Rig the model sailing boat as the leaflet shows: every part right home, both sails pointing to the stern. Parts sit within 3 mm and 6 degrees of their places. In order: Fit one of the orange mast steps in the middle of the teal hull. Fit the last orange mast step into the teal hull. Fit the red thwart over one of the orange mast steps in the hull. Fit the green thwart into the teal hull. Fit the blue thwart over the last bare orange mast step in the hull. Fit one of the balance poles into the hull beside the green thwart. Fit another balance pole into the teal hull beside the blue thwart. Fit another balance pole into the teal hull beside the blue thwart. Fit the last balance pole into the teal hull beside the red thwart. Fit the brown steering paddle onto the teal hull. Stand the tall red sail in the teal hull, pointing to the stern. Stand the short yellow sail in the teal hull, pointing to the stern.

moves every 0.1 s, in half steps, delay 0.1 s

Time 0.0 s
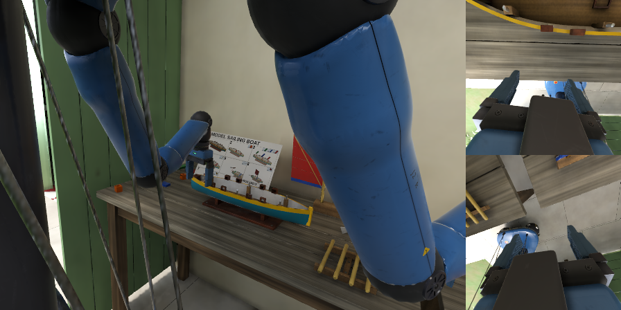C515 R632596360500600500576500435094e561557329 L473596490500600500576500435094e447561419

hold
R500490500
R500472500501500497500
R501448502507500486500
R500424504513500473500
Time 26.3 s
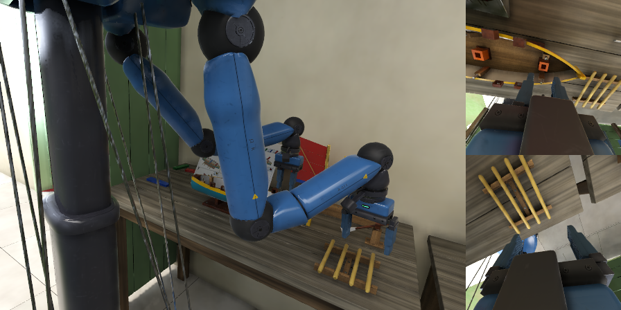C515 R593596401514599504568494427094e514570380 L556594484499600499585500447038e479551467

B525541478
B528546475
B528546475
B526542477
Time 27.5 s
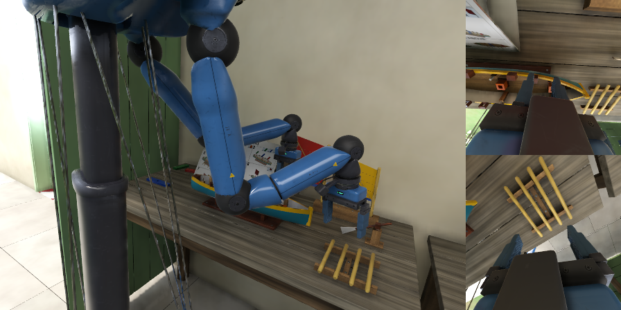C515 R586596419514599502558494419094e505570408 L559594506499600500578500437038e481551498

hold
hold
hold
L487498505500502500514
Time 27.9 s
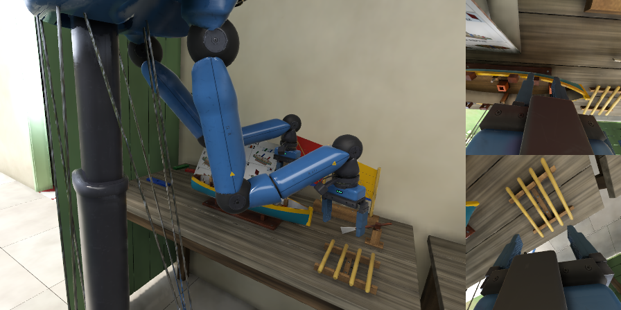C515 R586595421514599502559493419094e505570408 L559594507499600499578500437038e481551499

L472500520500506500500
L451500538500512500500
L433500552501516497500
L421500559503518492500
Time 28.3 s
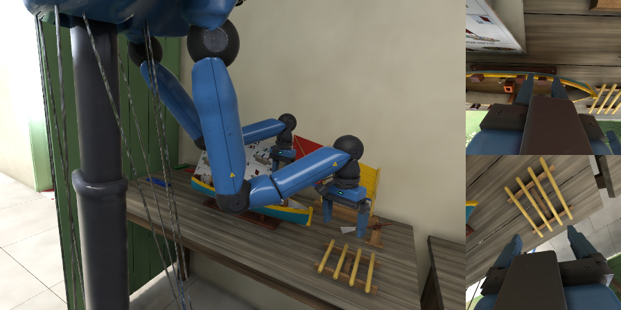C515 R586596420514599502559494419094e505570408 L553594511499600499575500434040e476555500

L417500561505520487500
L415500561505520487500
L416500563507520491500
L417500565508520494500
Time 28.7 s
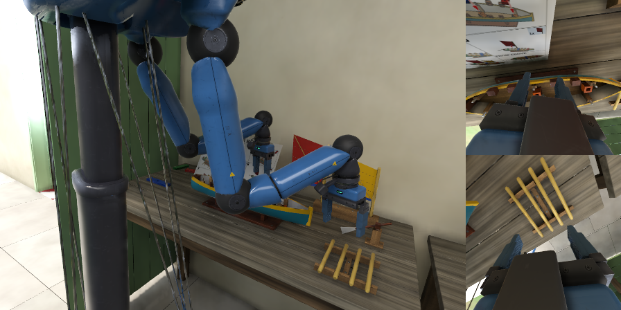C515 R586595420514599502559493419094e505570408 L535594525508600502564496423052e459564503

L417500565509518496500
L415502566510518498500
L414502564509520501500
L414500564509520501500
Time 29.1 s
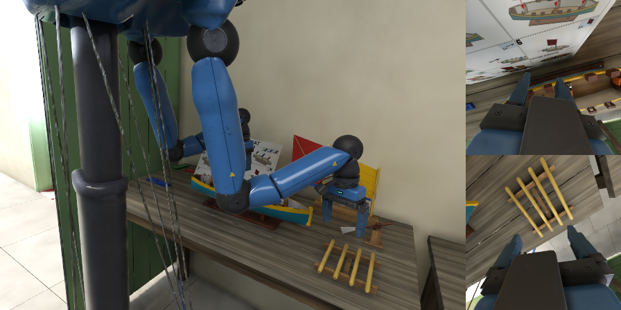C515 R586596420514599502559493419094e505570408 L517594539513599506552499415052e444569503

L412498565510520502500
L412500565509520505500
L415500566507518506500
L413500567508518508500
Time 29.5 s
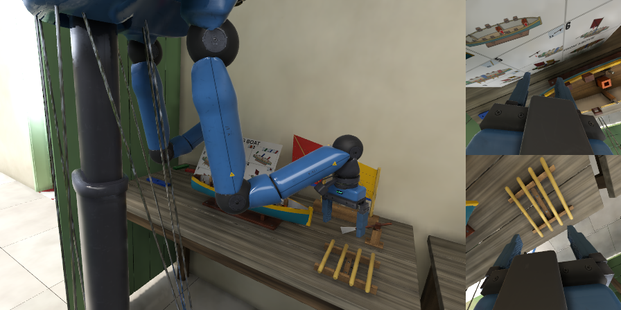C515 R586595420514599502559493419094e505570408 L498594554513599510538505408052e435571502

L412500565508518508500
L412502565508520508500
L412500565506520508500
L412500565505518511500
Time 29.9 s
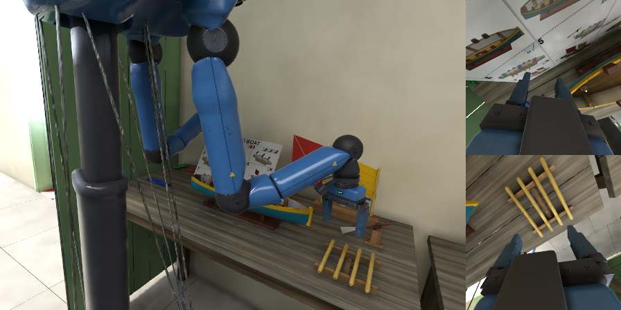C515 R586595420514599502559493419094e505570408 L479594568511598513524511403052e430571502

L413502567505518511500
L417508571500520511500
L426516576494522511500
L439530582487522510500
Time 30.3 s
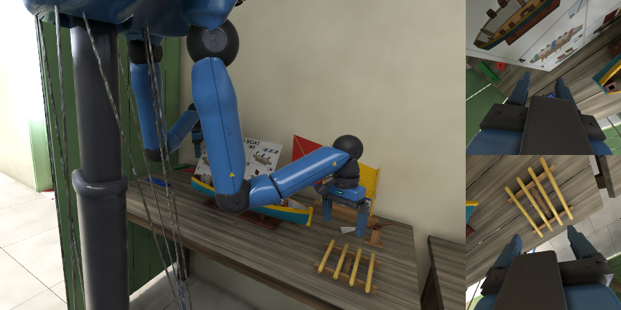C515 R586595420514599502559493419094e505570408 L460595583506599514508513401052e429571508

L455540584480524510500
L475550586484524509500
L491558588492522506500
L503564585496518502500
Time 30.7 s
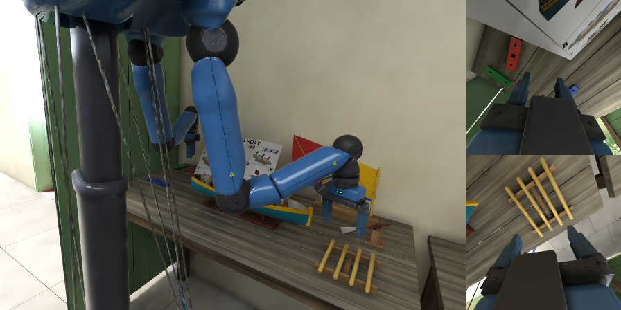C515 R586595420514599502559493419094e505570408 L450603601501600501490501401052e431566525

L510566580500516500500
L512568571502518499500
L512566560502518499500
L507554538
